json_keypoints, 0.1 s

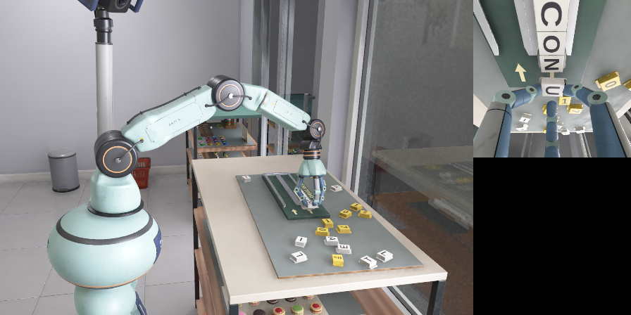R 637 38 67, -1 -28 -96, 85 -51 14, 30, tips 0 -26 147, 22 15 147, -15 8 145. Base. Camera 117 -1214 658, 18 93 -31, 98 -19 1
{"arm": {"points": [638.6, 71.4, 181.7, 616.1, 50.5, 63.1, 658.1, 25.0, 70.0], "thumb": [0.0, -25.8, 147.4], "index": [21.5, 14.7, 147.3], "middle": [-14.6, 7.9, 144.9]}, "base": [0.0, 0.0, 0.000]}

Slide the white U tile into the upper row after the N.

{"arm": {"points": [638.3, 70.1, 180.4, 622.6, 45.6, 62.7, 652.0, 28.2, 67.5], "thumb": [0.0, -19.3, 145.2], "index": [15.4, 6.2, 144.3], "middle": [-14.7, 7.9, 144.8]}}
